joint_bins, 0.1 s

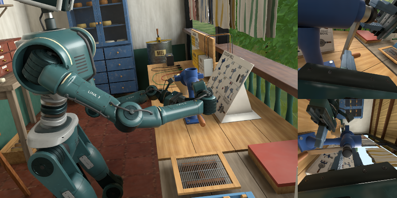R joints 51 9 -44 48 -51 66 166, 574 54 200, -1 100 0, -19 0 98, 28. L joints 3 -3 -3 100 -138 39 -45, 556 96 101, 84 -48 -25, -50 -87 0, 0. Torso joints 438. Base. Camera 390 -1061 560, -2 94 -33, 99 -1 -11

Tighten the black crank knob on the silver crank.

128 128 128 129 128 128 129 40 128 128 128 128 128 128 128 1 128 128 128 128
